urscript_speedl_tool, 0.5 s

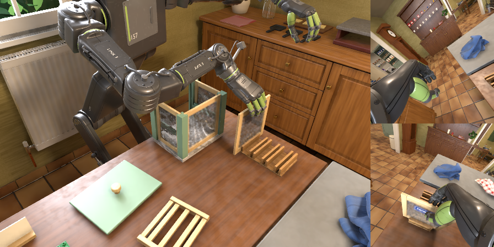R 234 540 807, 29 94 19, 69 -7 -72, 24, tips 15 27 124, 21 66 126, 4 66 125, -12 67 122, -28 69 110. L 405 359 955, 24 94 -23, -68 34 65, 24, tips 16 -27 124, 21 -66 125, 4 -66 125, -13 -67 122, -28 -69 109. Base. Camera 720, 0 60 80, 100 1 0

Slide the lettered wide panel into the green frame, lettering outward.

speedl(in_tool([0.001, -0.001, 0.001, 0.00, 0.00, 0.00]), a=5) # right
rq_move(254) # right
set_thumb([0.003, 0.030, -0.003]) # right
set_index([0.000, -0.025, -0.005]) # right
set_middle([0.000, -0.019, -0.005]) # right
set_ring([0.000, -0.013, 0.000]) # right
set_little([0.000, -0.017, 0.000]) # right
speedl(in_tool([0.000, 0.000, 0.000, 0.00, 0.00, 0.00]), a=5) # left
rq_move(190) # left
set_thumb([0.000, 0.000, 0.000]) # left
set_index([0.000, 0.000, 0.000]) # left
set_middle([0.000, 0.000, 0.000]) # left
set_ring([0.000, 0.000, 0.000]) # left
set_little([0.000, 0.000, 0.000]) # left
set_base([0.000, 0.000, 0.000])
